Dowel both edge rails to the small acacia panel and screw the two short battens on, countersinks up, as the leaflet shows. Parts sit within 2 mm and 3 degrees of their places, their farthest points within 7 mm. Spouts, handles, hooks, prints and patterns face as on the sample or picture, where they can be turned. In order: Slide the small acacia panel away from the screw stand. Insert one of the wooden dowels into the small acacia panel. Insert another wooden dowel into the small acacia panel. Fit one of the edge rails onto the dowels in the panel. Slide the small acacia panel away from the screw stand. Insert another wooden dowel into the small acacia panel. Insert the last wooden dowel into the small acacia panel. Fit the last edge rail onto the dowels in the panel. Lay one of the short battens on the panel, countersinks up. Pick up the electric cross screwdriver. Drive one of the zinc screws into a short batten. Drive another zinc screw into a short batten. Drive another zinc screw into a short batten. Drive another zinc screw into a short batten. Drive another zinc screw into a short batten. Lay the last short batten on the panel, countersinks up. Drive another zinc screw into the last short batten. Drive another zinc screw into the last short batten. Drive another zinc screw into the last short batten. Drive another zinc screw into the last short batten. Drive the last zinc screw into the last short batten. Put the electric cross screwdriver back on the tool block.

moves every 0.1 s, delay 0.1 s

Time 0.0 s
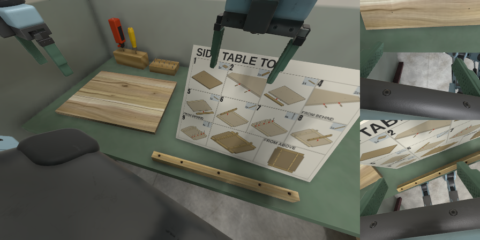C551 R533540316500600499587500450110e576499254 L417547336500600501587500450110e367504278 E530551

hold
R500497500 L500497500
R500491499e502502504 L500491500e498497501
R500483499e502500506 L500483499e497491502
R500476500501500500500e500494504 L500477500501500500500e498486502
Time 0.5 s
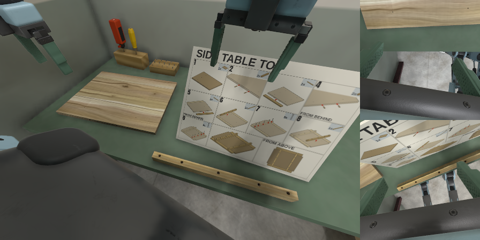C551 R534539316500600499587500450110e576502255 L417546337501600501587500450110e367506279 E530551

R500474500e497490503 L500475500e499485502
R500477500e496488502 L500477500e499485503
R500481500e497487501 L500481500e499485502
R500483500e497487501 L500483500e499485501
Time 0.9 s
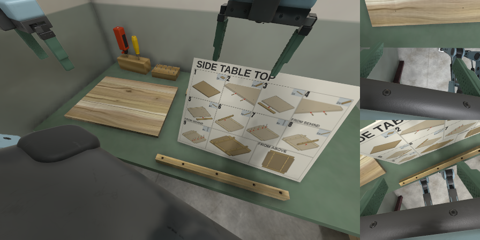C551 R535537318500600500587500450110e577506258 L418544338501600501587500450110e368508282 E530551

R500483500e497487501 L500483500e499486502
R500482500e497487501 L500482500e499485502
R500482500e496487501 L500482500e499485503
R500487501e498489501 L500486501e498487503
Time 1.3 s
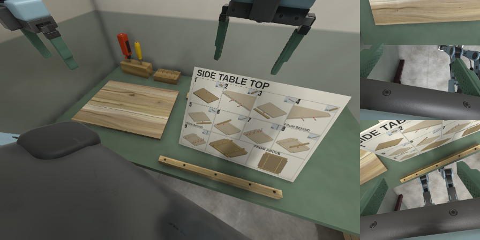C551 R536537321500600500587500450110e577509260 L419545341501600502587500450110e369510285 E530551

R501496501499500500500e499495501 L500494501499500500500e498492504
Re500499501
R500502501
hold
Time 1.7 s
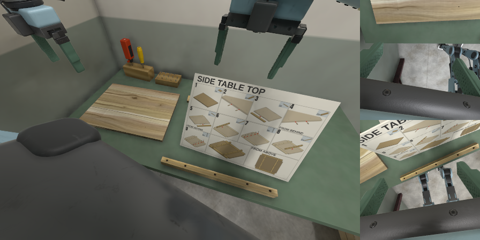C551 R537541323500600499587499450110e577512262 L420548343500600500587500450110e369512288 E530551

hold
R517502497500494500500e515497493 L510493488e503483491
R535505495500488500500e528493484 L522488476e506473486
R547506493501484500500e533490479 L532488468
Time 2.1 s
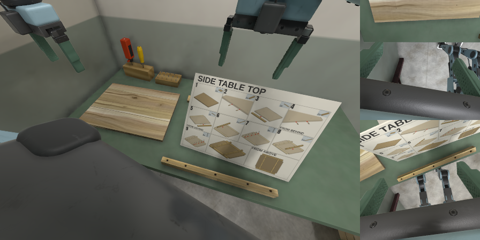C551 R542542322501600499590499456110e580512261 L423547339501600501587500450110e370510286 E530551

R548507493501483500500e532493478 L536493466
R543506495500485500500e527499482 L537496467
R535505496500487500500 L536499468
R520503497500492500500 L533503473e512485504
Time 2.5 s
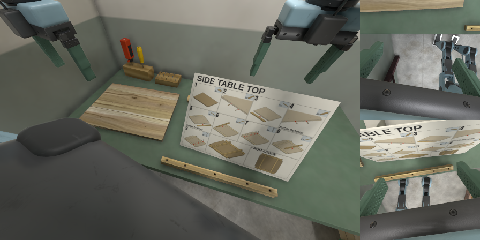C551 R561545319500600500598500478110e593509253 L438543325500600501587500450110e373500283 E530551

R507501498 L528508478e512488505
L516507488e508493504
Le502499502
hold
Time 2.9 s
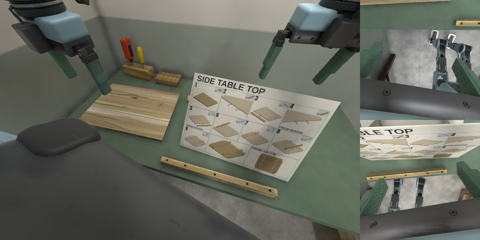C551 R565546319500600500598500483110e596510251 L448546317500600501587500450110e378494284 E530551

L500500501500500500500
hold
hold
L500499500
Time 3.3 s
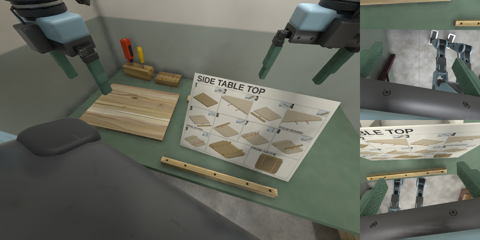C551 R565546319500600500598500482110e596510251 L448546317500600501587500450110e378494284 E530551

B501501504
B502502511
R499500501 B504503520
B506504528
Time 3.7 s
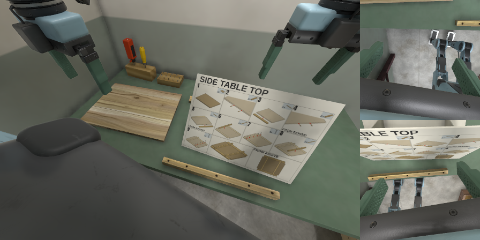C551 R565546319500600500598500482110e596510250 L448546317500600501587500450110e379493285 E530551

B508505535
B509507542
B511508549
B512509555
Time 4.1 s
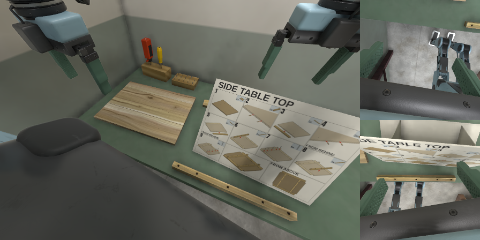C551 R565546319500600500598500482110e596510248 L448546317500600501587500450110e379494285 E530551

B513510561
B514511566
B515512571
B516512575
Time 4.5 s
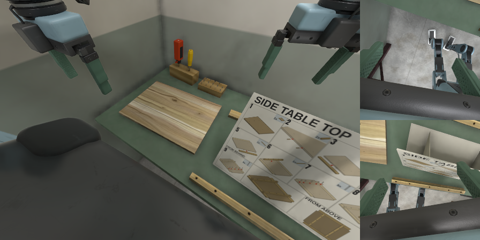C551 R565546319500600500598500482110e597510247 L448546317500600501587500450110e380494286 E530551

B516513578
B516513580
B517513581
B517514582
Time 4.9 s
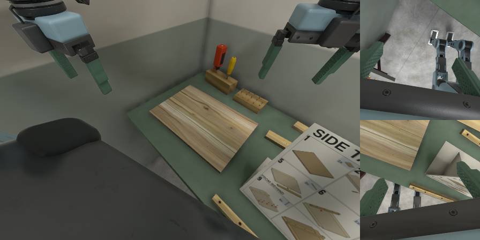C551 R565546319500600500598500482110e597510246 L448546317500600501587500450110e380494286 E530551

B517514582
B517513581
B517513579
B516513576
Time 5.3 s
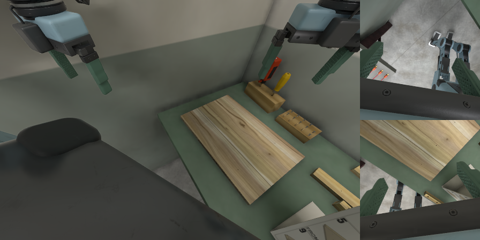C551 R565546319500600500598500482110e597510247 L448546317501600501587500450110e380494286 E530551

B515512573
B515511569
L500500499 B514510565
B512510559
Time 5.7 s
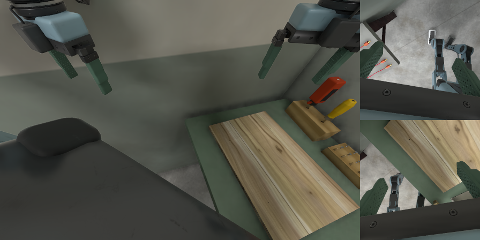C551 R565546319500600500598500482110e597510247 L448546317501600501587500450110e380494286 E530551

B511509553
B510508547
B509506540
B507505532
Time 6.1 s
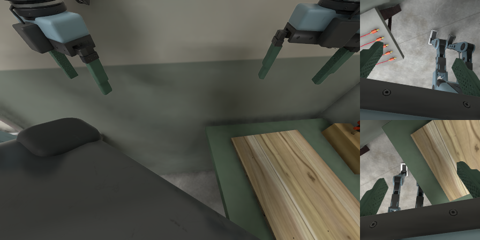C551 R565546319500600500598500482110e597510249 L448546317501600501587500450110e379494285 E530551

B505504524
B504502517
B502501509
hold
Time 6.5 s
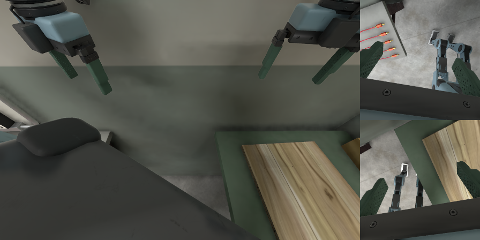C551 R565546319500600500598500482110e596510251 L448546317501600501587500450110e379494284 E530551

hold
hold
hold
hold
E492499
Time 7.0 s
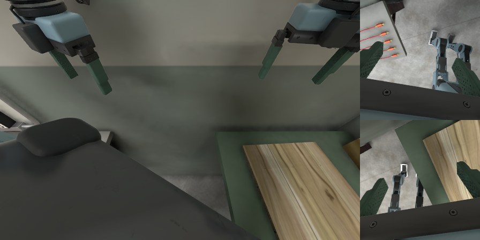C551 R565546319500600500598500482110e596510251 L448546317500600501587500450110e378494284 E530551

E471494
E439488
E406481
E380476
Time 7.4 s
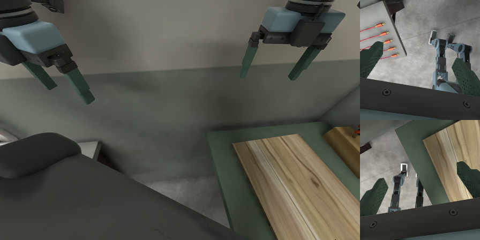C549 R551546327500600500600500498110e592511265 L436546308500600501593500464110e372494264 E521549

E367474
E368474
E385477
E413483
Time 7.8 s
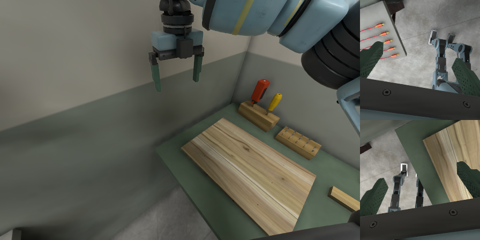C543 R492548338500600500586500551110e560513308 L405548261500600501598500519110e374496190 E489543

hold
hold
hold
hold
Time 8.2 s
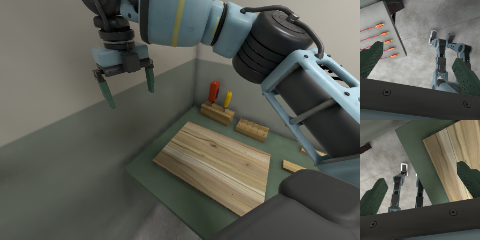C540 R468549333500600500572500570110e541514319 L401549238500600501591500541110e387497162 E475540

hold
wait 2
L500484500
L500468500
L501459500
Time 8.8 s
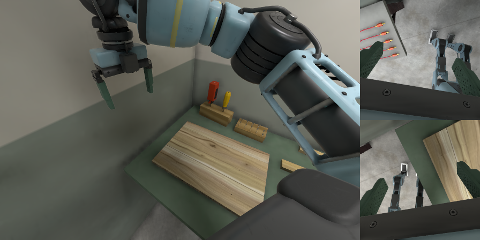C540 R467549333500600500572500570110e541514319 L401547237500600501591500541110e388496161 E475540

L501458500
L500461500
L500469500
L500482500
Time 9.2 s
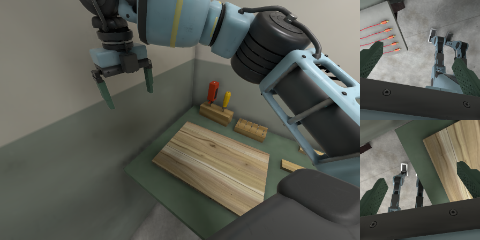C540 R467549333500600500572500570110e540514319 L401529237500600501591500541110e393490162 E475540

hold
hold
hold
hold
hold
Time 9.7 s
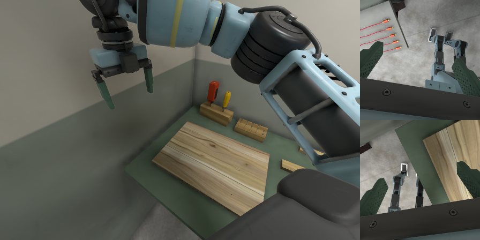C540 R467549333500600500572500570110e541514319 L401524237500600501591500541110e395488162 E475540

L498501498501499500500
L496502495501498499500
L495502493501497499500e500505492
L494503492501497499500e501505490
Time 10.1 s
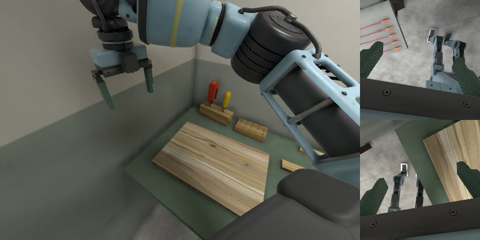C540 R467549333500600500572500570110e540514319 L400525236501600502590499543110e394489161 E475540

L494504491502496498500e499508488
L493505490502495498500e497512487
L492507488502495498500e497514486
L492508488502495497500e496516485
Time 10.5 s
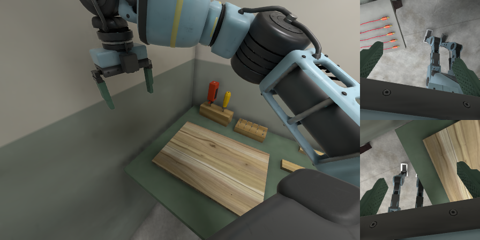C540 R467549333500600500572500570110e540514319 L397527232503600504587495549110e394493156 E475540

L493509488503495496500e496517485
L494511488503496496500
L494512488502496496500
L494514489502496496500
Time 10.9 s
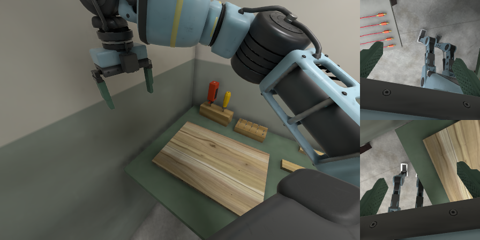C540 R467549333500600500572500570110e540514319 L394531226509599509583488554110e391501149 E475540

L496516491502496495500
L498517492502497495500
L499517494502498495500e491527492
L500518497502499495500e489529496
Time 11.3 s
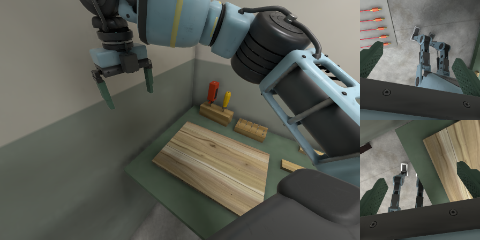C540 R467549333500600500572500570110e541514319 L392538222515598513579480558110e389512144 E475540

L502519500502500495500e489529498
L504518501502501495500e488529502
L506517503501502495500e487527505
L508517506500503496500e487525508
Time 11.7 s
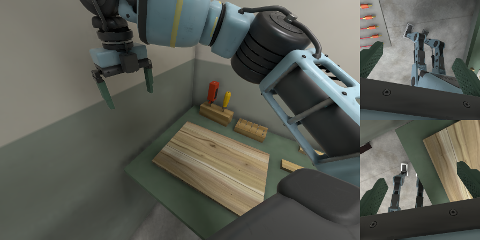C540 R467549333500600500572500570110e541514319 L394546223523596516577472557110e384525143 E475540

L509516508500503497500e487523511
L511515508500504498500e487522513
L512513509500505499500e487519515
L512512510500506500500e487516519
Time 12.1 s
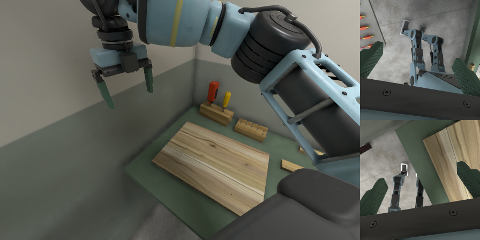C540 R467549333500600500572500570110e541514319 L398553226528595515579468552110e378535148 E475540

L512510510499506501500e488511519
L512509510499506502500e488508520
L512508510499506503500e490505520
L512506509499506504500e491501519
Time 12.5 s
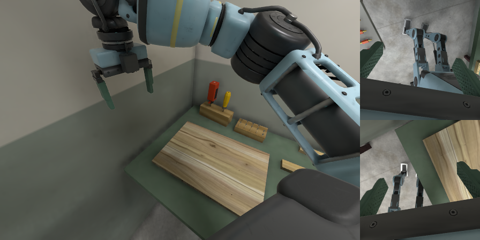C540 R467549333500600500572500570110e541514319 L404557230527596511584471545110e373540156 E475540

L511505507498506504500
L510505506498506505500
L509504506498505505500e494498519
Re500499499 L508503505499504506500e495492516
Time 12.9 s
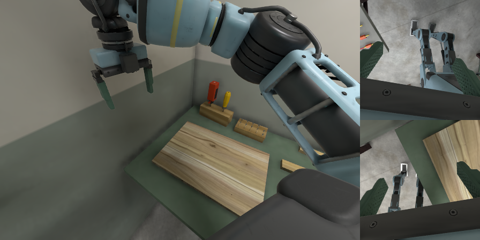C540 R467549333500600500572500570110e540514319 L408560233521598506590478538110e369541165 E475540

Re500499499 L507502504499504506500e497490514
L506502503499504506500e498491514
L505501503498503506500e498490514
L504501502498502506500e498490512
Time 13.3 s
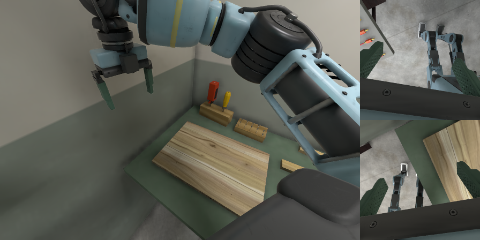C540 R467549333500600500572500570110e541513319 L411561235512599503594487533110e367537172 E475540

L503501501499502506500e499491509
L502501501499502505500
L501501501499502504500
L501501500499501503500e501492503
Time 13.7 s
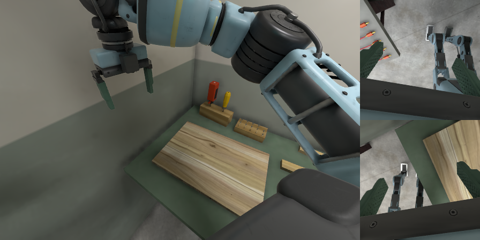C540 R467549333500600500572500570110e541513319 L412561236504600501595496530110e366533177 E475540

L501500500500501503500
hold
L500500500500500501500
hold
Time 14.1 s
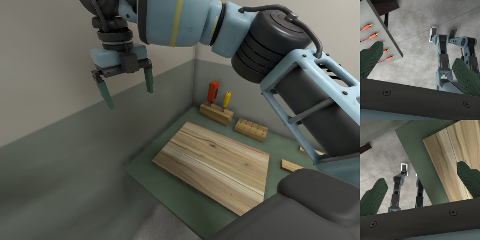C540 R467549333500600500572500570110e540513319 L413561236500600501596500529110e367531178 E475540

hold
R515511507500506500500
R530522514500512500500
R538529519500515500500
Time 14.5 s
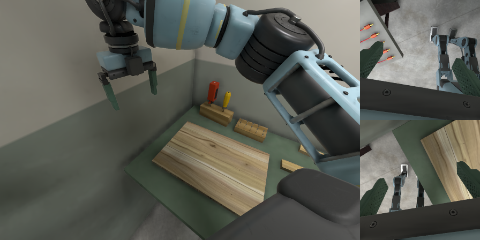C540 R472553335500600500576500565110e544514320 L413562236500600501596500529110e367531178 E475540

R540530520500516500500
R540530519500517500500
R540530519500517500500
R540530519500516500500
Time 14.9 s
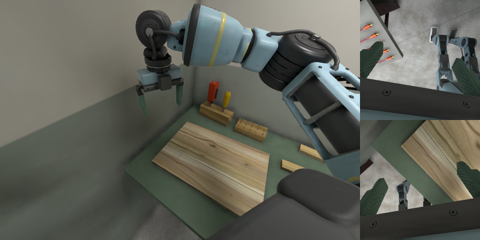C540 R489566343500600500589500545110e561521325 L413561236500600501596500529110e367531178 E475540

R540530519500516500500
R541530519500517500500
R541531519500517500500e534513497
R540530519500516500500e531512495
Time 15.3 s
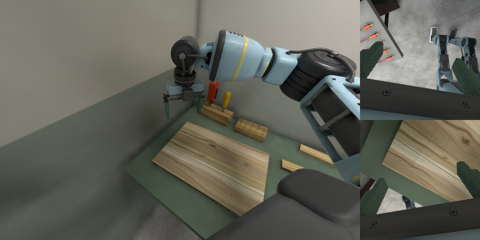C540 R507579351500600500598500521110e578529325 L413561236500600501596500529110e367531178 E475540

R540530519500516500500e530514494
R540531519500516500500e528514493
R540531520500516500500
R540530520500517500500
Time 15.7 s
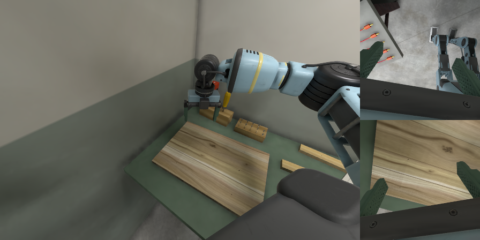C540 R525593359500600500600500496110e591535323 L413561236500600501596500529110e367531178 E475540

R541531519500517500500
R541530519500516500500
R540530519500516500500
R540530519500516500500
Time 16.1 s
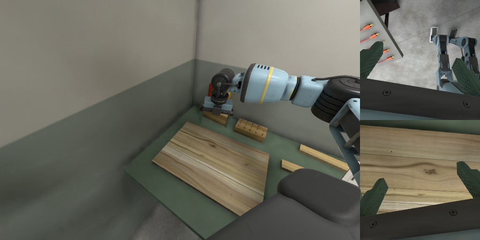C540 R543607367500600500596500471110e601542319 L413562236500600501596500529110e367531178 E475540

R539530519500516500500
R536527517500515500500
R530523514501513500500e505506498
R518513508501507500500
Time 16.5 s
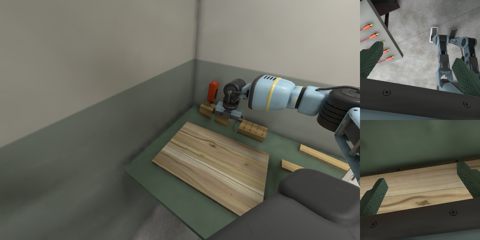C540 R559619375500600499586500449110e605547316 L413562236500600501596500529110e367531178 E475540

hold
hold
hold
R499511499
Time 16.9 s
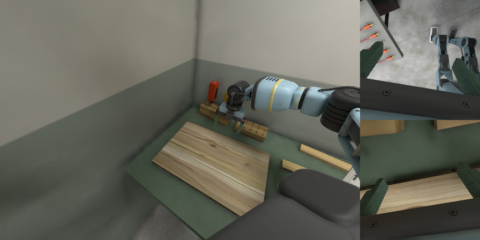C540 R562620376500600500584500446110e607547316 L413561236500600501596500529110e367531178 E475540

R498521499
R497523498
R497520497
R497513495
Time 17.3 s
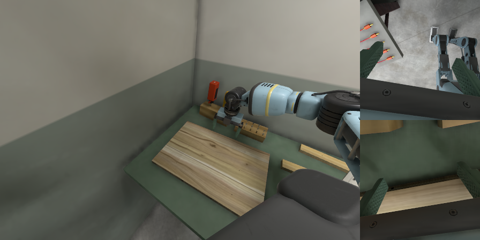C540 R561628375500600500584500446110e605549316 L413561235500600501596500529110e367531178 E475540

R496505494
R496501494
R496500493
R493500489
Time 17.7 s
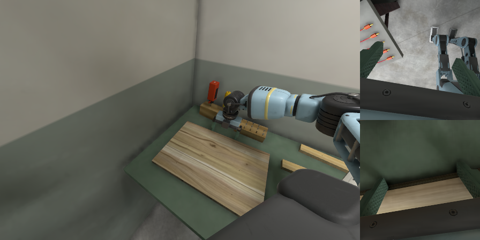C540 R560631373500600501584500446110e605551316 L413561235500600501596500529110e367531178 E475540

R489500483
R486500479
R486500478
R486500478
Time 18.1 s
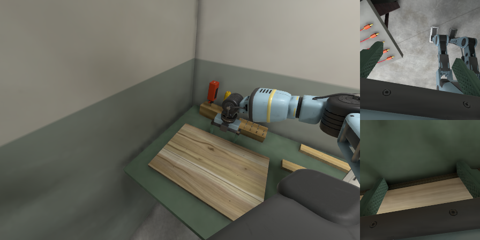C540 R556631367500600501584501446110e607550315 L413561235500600501596500529110e367531178 E475540

R486500479
R486500478e500496500
R486500478499500500500
R486500478
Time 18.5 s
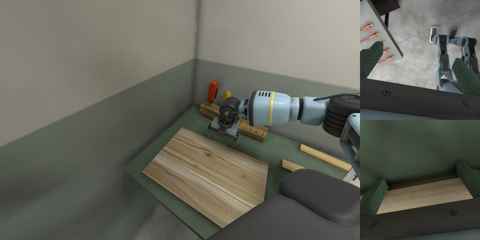C540 R551631359500600501584500446110e608550314 L413561236500600501596500529110e367531178 E475540

R486500479
R486500479
R487499480
R491499486
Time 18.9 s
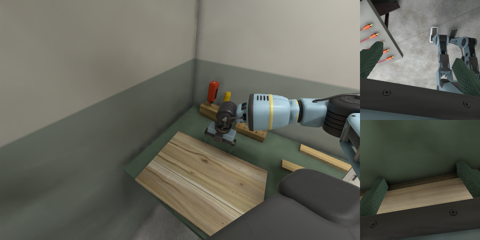C540 R546631351501600501584500446110e608550314 L413561236500600501596500529110e367531178 E475540

R495499494
hold
hold
R502482504500501500500
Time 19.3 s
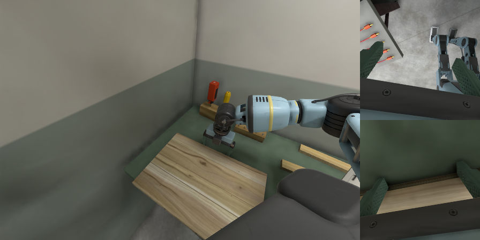C540 R545631349501600500584500446110e608550315 L413561236500600501596500529110e367531178 E475540

R505467509501504500460
R505473510502510498460
R504489507503515497460
R502495507505517497460
